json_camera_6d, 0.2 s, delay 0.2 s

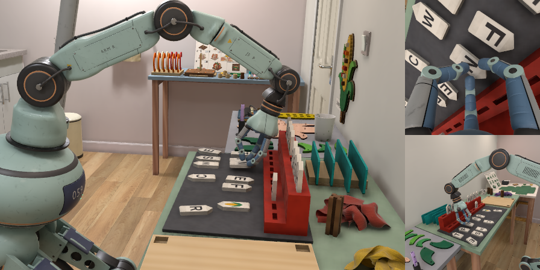R 133 69 1328, -38 89 25, 93 36 11, 21, tips 0 -14 144, 20 8 147, -19 6 147. Base. Camera 1204, 2 -96 -27
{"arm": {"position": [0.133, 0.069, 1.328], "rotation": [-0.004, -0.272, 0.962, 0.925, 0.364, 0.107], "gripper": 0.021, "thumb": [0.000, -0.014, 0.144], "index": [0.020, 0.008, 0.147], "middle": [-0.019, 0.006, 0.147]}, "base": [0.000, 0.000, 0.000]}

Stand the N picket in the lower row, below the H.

{"arm": {"position": [0.128, 0.057, 1.241], "rotation": [-0.028, -0.430, 0.902, 0.998, 0.046, 0.053], "gripper": 0.006, "thumb": [0.000, -0.014, 0.144], "index": [0.009, 0.005, 0.143], "middle": [-0.008, 0.004, 0.143]}, "base": [0.000, 0.000, 0.000]}
